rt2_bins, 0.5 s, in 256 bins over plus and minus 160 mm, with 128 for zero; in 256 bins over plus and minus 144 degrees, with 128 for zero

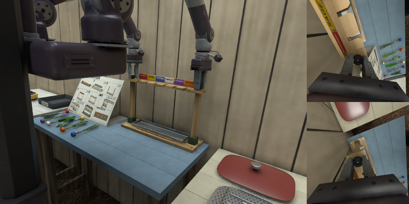R 533 -266 1127, 0 -1 -100, -98 19 0, 28. L 537 144 1127, -1 0 -100, -86 51 1, 27. Base. Camera -296 -601 1277, 79 56 -26, 59 -81 5

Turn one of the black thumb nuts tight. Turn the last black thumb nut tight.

0 128 128 128 128 128 71 206 128 128 127 127 128 71 203 128 128 128
